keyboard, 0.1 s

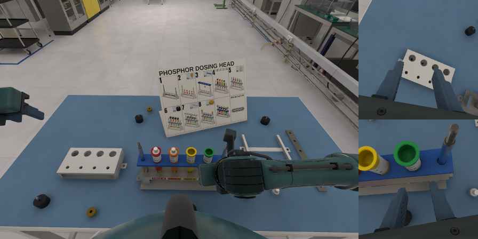R 98 454 245, -6 86 50, 99 0 11, 34. L -399 306 323, -8 86 51, 99 -1 16, 45. Base. Head 0 45. Camera 611, 0 70 71, 100 0 0

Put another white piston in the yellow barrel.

R> d19 f13 s1 e1
